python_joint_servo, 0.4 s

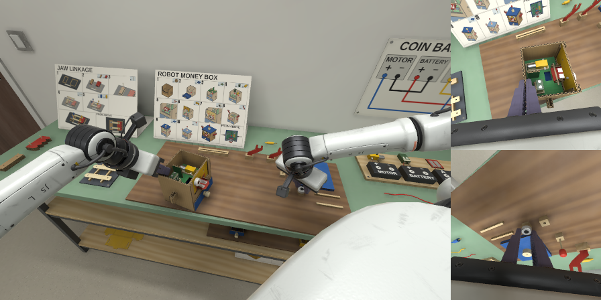R joints 48 88 -77 123 -131 87 -48, 308 -520 41, 2 -50 -87, 100 5 0, 22. L joints 76 -2 -80 60 -107 57 -1, 582 -173 121, 27 -51 -82, -88 -47 0, 3. Torso joints 380. Base. Head -39 40. Camera 136 -53 558, 60 -48 -64, -63 -78 0
right.servo_j([0.839, 1.530, -1.335, 2.153, -2.295, 1.512, -0.843])
right.gripper.move(0.022)
left.servo_j([1.318, -0.037, -1.397, 1.052, -1.866, 0.992, -0.025])
left.gripper.move(0.003)
torso.move(0.380)
base.move(0.000, 0.000, 0.000)
head.move(-0.676, 0.700)

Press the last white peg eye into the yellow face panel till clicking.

right.servo_j([0.873, 1.568, -1.295, 2.169, -2.207, 1.519, -0.860])
right.gripper.move(0.000)
left.servo_j([1.319, -0.038, -1.397, 1.052, -1.865, 0.993, -0.026])
left.gripper.move(0.000)
